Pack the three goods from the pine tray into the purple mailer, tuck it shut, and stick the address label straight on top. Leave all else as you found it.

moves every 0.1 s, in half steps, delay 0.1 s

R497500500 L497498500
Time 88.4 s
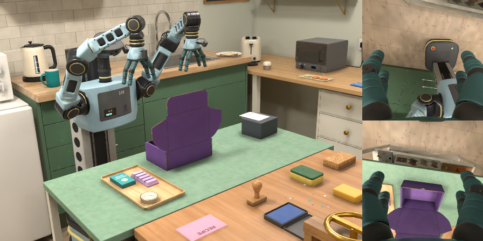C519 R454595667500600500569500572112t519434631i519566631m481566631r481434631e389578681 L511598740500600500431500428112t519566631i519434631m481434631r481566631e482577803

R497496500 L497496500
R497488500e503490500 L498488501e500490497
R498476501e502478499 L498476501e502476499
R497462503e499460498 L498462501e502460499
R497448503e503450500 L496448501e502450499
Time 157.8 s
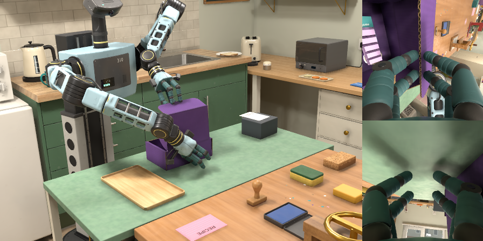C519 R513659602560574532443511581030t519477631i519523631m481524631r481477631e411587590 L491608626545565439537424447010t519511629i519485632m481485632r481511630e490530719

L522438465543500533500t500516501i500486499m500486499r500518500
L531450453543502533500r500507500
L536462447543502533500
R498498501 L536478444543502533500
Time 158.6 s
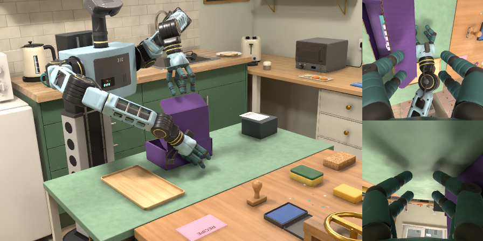C519 R514659602560574532443511581030t519477631i519523631m481523631r481477631e411587590 L500596614516596478555473421054t519535631i519465631m481465631r481535631e494544702

L510518483
hold
hold
L501498504
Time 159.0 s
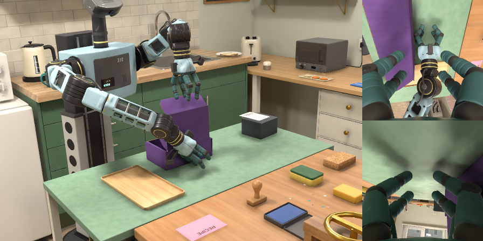C519 R513659601560574532443511581030t519477631i519523631m481523631r481477631e411586590 L502600609507599490557488419054t519535631i519465631m481465631r481535631e490553691

hold
hold
R499500506 L490510520
R497498510 L480522537
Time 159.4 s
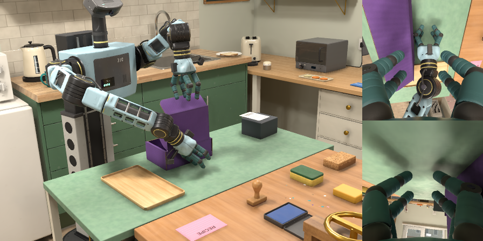C519 R514659601560574532443511581030t519477631i519523631m481523631r481477631e411587590 L502600609507599490557488419054t519535631i519465631m481465631r481535631e490553691

L470528554
L464530560
R499498506 L461530560
L460534558
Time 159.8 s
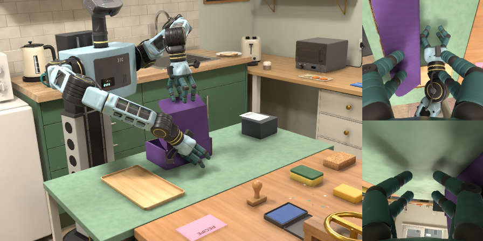C519 R513659602560574532443511581030t519477631i519523631m481523631r481477631e411586590 L498604616508599489557487419054t519535631i519465631m481465631r481535631e495549698

L461538555
L464544553
L468550545
L477558536
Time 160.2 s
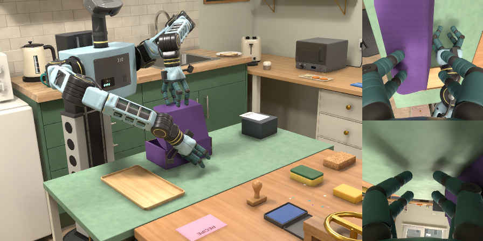C519 R513659603560574532443511581030t519477631i519523631m481523631r481477631e411586590 L492610625508599489557487419053t519535631i519465631m481466631r481535631e499546705

L483566524e507510500
L490570514i500499501m500498501
L493572510
L494572509
